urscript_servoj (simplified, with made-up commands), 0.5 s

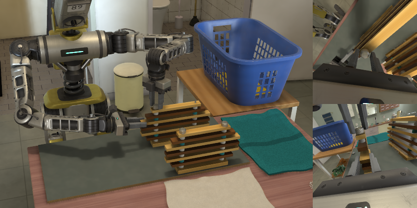R joints 49 6 -65 76 -65 33 -70, 443 211 130, 1 99 -11, 100 -1 0, 27. L joints 100 56 -87 101 -83 99 167, 443 270 205, 0 0 -100, 85 52 0, 33. Torso joints 437. Base. Camera 1993 -218 1112, -83 26 -49, 30 95 1
right: servoj([0.8470, 0.1001, -1.1279, 1.3264, -1.1320, 0.5816, -1.2238])
right: rq_move(192)
left: servoj([1.7416, 0.9787, -1.5243, 1.7593, -1.4417, 1.7346, 2.9158])
left: rq_move(179)
set_torso([0.437])
set_base([0.000, 0.000, 0.0000])

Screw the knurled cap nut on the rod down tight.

right: rq_move(201)
left: servoj([1.7388, 0.9789, -1.5213, 1.7589, -1.4417, 1.7355, 2.2755])
left: rq_move(204)
set_base([0.000, 0.000, 0.0001])
